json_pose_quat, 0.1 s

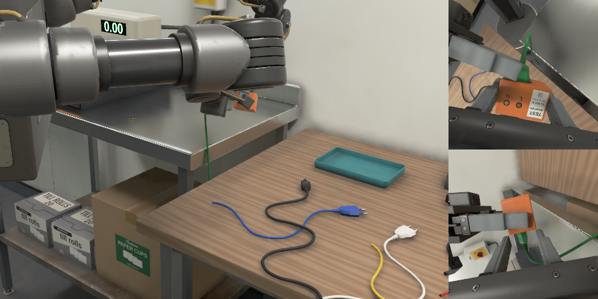R 526 263 201, 48 79 -39, -22 -32 -92, 44. L 566 268 186, -38 -26 -89, 33 86 -39, 70. Base. Camera 233 -905 547, 22 90 -37, 97 -23 3
{"right": {"position": [0.526, 0.263, 0.201], "rotation": [0.534, -0.800, 0.233, -0.144], "gripper": 0.044}, "left": {"position": [0.566, 0.268, 0.186], "rotation": [0.161, -0.201, -0.951, 0.171], "gripper": 0.070}, "base": [0.000, 0.000, 0.000]}

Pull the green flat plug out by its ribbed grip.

{"right": {"position": [0.530, 0.269, 0.199]}, "left": {"gripper": 0.060}}
